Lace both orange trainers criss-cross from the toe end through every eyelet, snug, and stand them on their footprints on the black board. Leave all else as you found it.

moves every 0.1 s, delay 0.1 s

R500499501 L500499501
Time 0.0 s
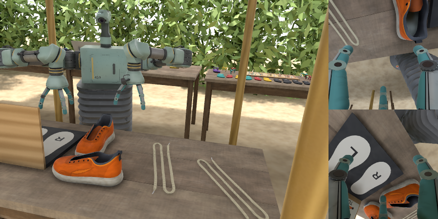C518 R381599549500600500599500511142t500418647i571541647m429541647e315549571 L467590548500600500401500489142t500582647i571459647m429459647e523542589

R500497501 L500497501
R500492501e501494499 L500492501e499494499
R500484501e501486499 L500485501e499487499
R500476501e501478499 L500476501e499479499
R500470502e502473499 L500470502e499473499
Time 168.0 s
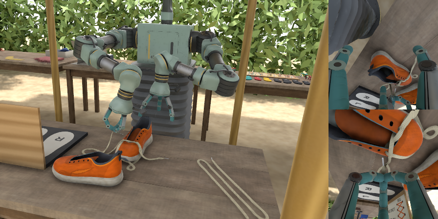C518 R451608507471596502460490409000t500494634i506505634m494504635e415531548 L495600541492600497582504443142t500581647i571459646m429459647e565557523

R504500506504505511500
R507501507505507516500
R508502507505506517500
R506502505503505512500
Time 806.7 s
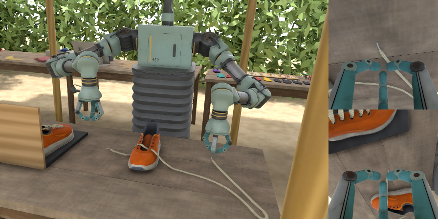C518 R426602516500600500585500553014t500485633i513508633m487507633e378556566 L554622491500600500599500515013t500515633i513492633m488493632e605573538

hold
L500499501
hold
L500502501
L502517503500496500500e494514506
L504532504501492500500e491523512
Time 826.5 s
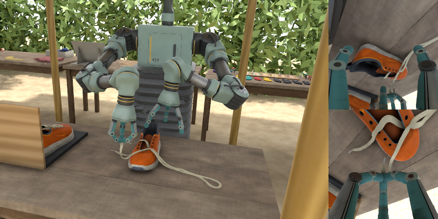C518 R463609482491599496509497400000t500494634i507504634m494504635e422562535 L503602514489599494584506446142t500582647i570459647m429459647e575569521

L499496520e496490494
hold
L500498502501499500500
hold
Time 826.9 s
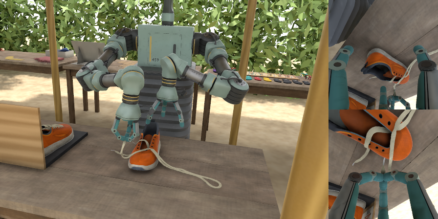C518 R466608484489599496485495401000t500494634i507504634m494504635e422560535 L503601523493600494589504455142t500582647i570459647m429459647e573563518

hold
R502499502499494504500
R505501502498489509500
R508504502497485513500
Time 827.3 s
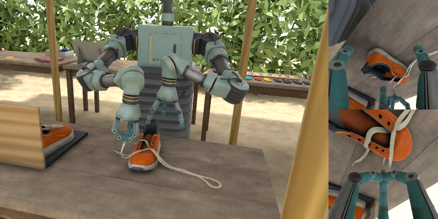C518 R466608484489599496486494401000t500494634i507504634m494504635e422560535 L503601523493600495590504456142t500582647i570459647m429459647e573563518

R509506502497485514500
R507505502498489510500
L500499501
hold
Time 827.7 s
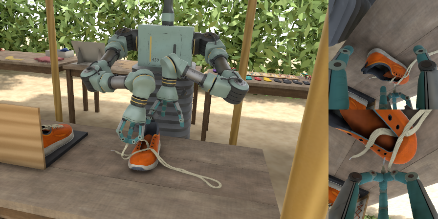C518 R469610484476597490504491400000t500494634i507504634m494504635e428560533 L503601523493600495590504456142t500582647i570459647m429459647e573563518

hold
hold
hold
R501499501
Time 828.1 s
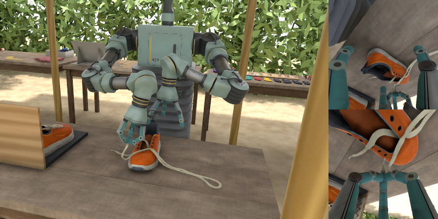C518 R469611484475596490506491401000t500494634i507504634m494504635e428561533 L503601523493600495590504456142t500582647i570459647m429459647e573563518

R501500501
R501501501
R500502502
R501502502
